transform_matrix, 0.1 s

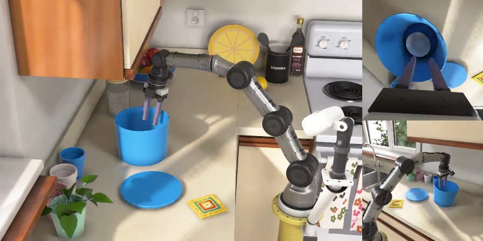R 529 -193 159, 18 0 -98, -85 50 -15, 36. Camera 244 1577 1101, 9 -88 -47, -99 -10 1
matrix: -0.488 -0.855 0.178 0.529 -0.868 0.496 0.004 -0.193 -0.092 -0.153 -0.984 0.159; gripper: 0.036

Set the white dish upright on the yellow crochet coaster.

matrix: -0.495 -0.868 0.037 0.527 -0.869 0.496 -0.003 -0.193 -0.016 -0.034 -0.999 0.113
